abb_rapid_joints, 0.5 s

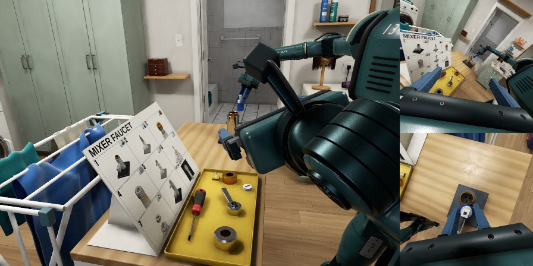R joints 62 81 -70 67 -70 65 -54, 466 -581 184, 35 23 -91, 54 -84 -1, 33. L joints -2 39 39 122 -59 89 -22, 339 282 382, 34 -92 -19, -86 -39 33, 110. Torso joints 488. Base. Camera 332 667 508, 24 -90 -36, -97 -24 -3
T_ROB_R: MoveAbsJ [61.8,81.2,-69.8,66.7,-70.3,65.4,-53.5], vmax, fine, tool0;
T_ROB_R: g_MoveTo 32.9;
T_ROB_L: MoveAbsJ [-2.1,39.5,39.5,122.4,-59.1,88.8,-21.6], vmax, fine, tool0;
T_ROB_L: g_MoveTo 110.0;
Set_torso [488.2];
Set_base [0.0,0.0,0.0];

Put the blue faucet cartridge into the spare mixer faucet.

T_ROB_R: MoveAbsJ [66.7,76.7,-74.5,63.3,-71.2,65.2,-52.9], vmax, fine, tool0;
T_ROB_R: g_MoveTo 0.1;
T_ROB_L: MoveAbsJ [-2.2,39.4,39.6,122.5,-59.1,88.8,-21.6], vmax, fine, tool0;
Set_base [-0.1,-0.1,0.0];
